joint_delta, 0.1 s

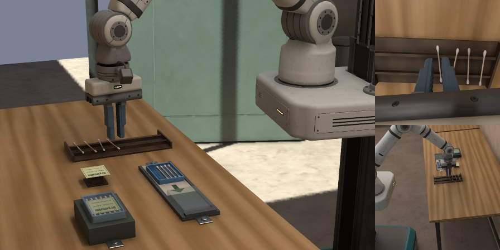R joints -23 41 96 1 43 -85, 585 222 44, -1 1 -100, 96 29 0, 12. Torso joints 484. Camera 701 1487 487, -20 -93 -32, -98 21 0

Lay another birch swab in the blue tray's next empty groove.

R511506500495493489500
